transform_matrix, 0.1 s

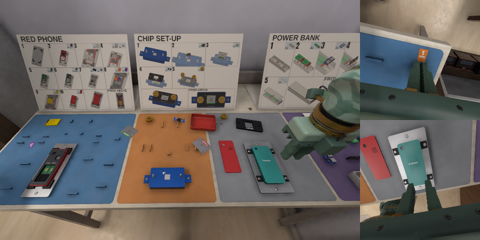R 360 -289 114, 0 0 -100, 2 -100 0, 21. L 305 592 13, 6 0 -100, 0 100 0, 4. Base. Head 0 48. Camera 174 0 451, 67 0 -74, 0 -100 0
right matrix: 1.000 0.017 0.005 0.360 0.017 -1.000 0.005 -0.289 0.005 -0.005 -1.000 0.114; gripper: 0.021
left matrix: -0.998 -0.001 0.057 0.305 -0.001 1.000 0.000 0.592 -0.057 0.000 -0.998 0.013; gripper: 0.004
base: 0.000 0.000 0.000
head: 0.002 0.832

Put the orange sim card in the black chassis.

right matrix: 1.000 0.017 0.005 0.360 0.017 -1.000 0.004 -0.289 0.005 -0.004 -1.000 0.114
left matrix: -0.998 -0.001 0.056 0.302 -0.001 1.000 0.000 0.591 -0.056 0.000 -0.998 0.011; gripper: 0.007
